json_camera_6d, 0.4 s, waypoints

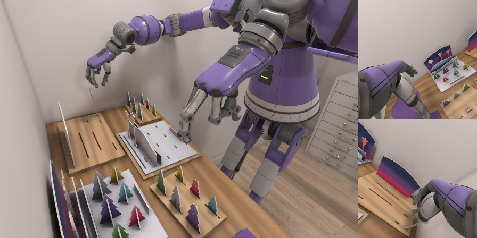R -321 -145 862, -17 82 54, -83 17 -53, 13, tips 15 33 124, 24 60 126, 6 61 125, -10 40 66. L 59 8 377, -3 86 52, 84 -26 47, 96, tips 15 12 123, 23 -106 124, 6 -106 125, -10 -41 66. Base. Camera 1337, 3 -86 -52
{"right": {"position": [-0.321, -0.145, 0.862], "rotation": [0.532, 0.540, -0.652, -0.829, 0.175, -0.532], "gripper": 0.013, "thumb": [0.015, 0.033, 0.124], "index": [0.024, 0.060, 0.126], "middle": [0.006, 0.061, 0.125], "ring": [-0.010, 0.040, 0.066]}, "left": {"position": [0.059, 0.008, 0.377], "rotation": [-0.539, -0.449, 0.713, 0.842, -0.259, 0.474], "gripper": 0.096, "thumb": [0.015, 0.012, 0.123], "index": [0.023, -0.106, 0.124], "middle": [0.006, -0.106, 0.125], "ring": [-0.010, -0.041, 0.066]}, "base": [0.000, 0.000, 0.000]}

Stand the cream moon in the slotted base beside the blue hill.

{"right": {"position": [-0.386, -0.162, 0.916], "rotation": [0.516, 0.589, -0.621, -0.834, 0.180, -0.522], "gripper": 0.013, "thumb": [0.015, 0.034, 0.124], "index": [0.024, 0.060, 0.126], "middle": [0.006, 0.061, 0.125], "ring": [-0.010, 0.040, 0.066]}, "left": {"position": [0.059, 0.009, 0.378], "rotation": [-0.540, -0.448, 0.713, 0.842, -0.260, 0.474], "gripper": 0.096, "thumb": [0.015, 0.012, 0.123], "index": [0.023, -0.106, 0.124], "middle": [0.005, -0.106, 0.125], "ring": [-0.010, -0.041, 0.066]}, "base": [0.000, 0.000, 0.000]}
